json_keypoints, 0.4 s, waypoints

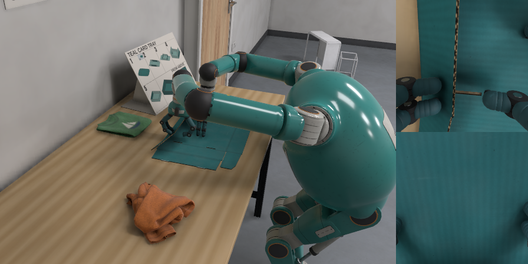R 478 -55 816, 0 0 -100, 0 100 0, 126, tips 0 -75 146, 12 74 147, -12 74 147. L 555 84 829, 7 0 -100, -100 -1 -7, 39, tips 0 28 129, 12 -27 131, -12 -28 131. Base. Camera 134 1285 1548, 24 -84 -48, -96 -29 3
{"right": {"points": [478.6, -55.9, 936.2, 478.3, -128.5, 816.0, 478.5, 17.6, 816.5], "thumb": [0.0, -75.2, 145.5], "index": [11.5, 73.9, 146.7], "middle": [-11.5, 73.8, 146.7]}, "left": {"points": [546.7, 84.2, 948.3, 526.0, 83.6, 826.5, 584.7, 84.3, 830.8], "thumb": [0.0, 28.4, 129.4], "index": [11.5, -27.4, 130.7], "middle": [-11.5, -27.8, 130.9]}, "base": [0.0, 0.0, 0.000]}

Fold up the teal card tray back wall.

{"right": {"points": [479.6, -55.4, 926.1, 478.2, -125.3, 806.9, 479.2, 11.5, 805.2], "thumb": [0.0, -69.9, 147.6], "index": [11.5, 68.0, 148.6], "middle": [-11.5, 69.8, 147.7]}, "left": {"points": [571.2, 84.2, 959.2, 554.8, 83.9, 837.6, 605.4, 84.7, 841.4], "thumb": [0.0, 28.6, 129.4], "index": [11.5, -19.7, 128.8], "middle": [-11.5, -19.1, 128.0]}}
